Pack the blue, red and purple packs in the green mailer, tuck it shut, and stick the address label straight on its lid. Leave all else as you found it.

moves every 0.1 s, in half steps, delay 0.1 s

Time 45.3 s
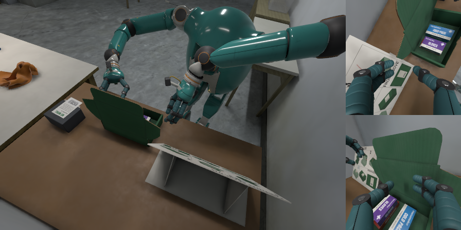C552 R448624368523521405403502476040t500471646i512528647m488528647e445611497 L506615340458585470493530595040t500529645i512472647m488472647e599538346

R453460517497482531500 L485494488495512502500
R455464511503484533500 L485494488497510503500
R457470507508484531500 L487496489497510501500
R457476501512486530500 L489496489497510501500e497500501
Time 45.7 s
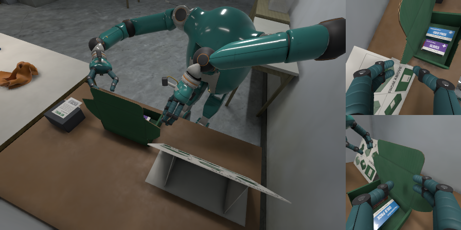C552 R438616372531527409409480463040t500471646i512528647m488528647e444611496 L503614337455584470500533594040t500529645i512472647m488472647e599539345

R458482497516488532500 L489496489497508503500
R462486494518490530500 L491498490497508503500
R464490488521490529500 L493500491499508502500
R470498482522492527500 L493502491499508502500
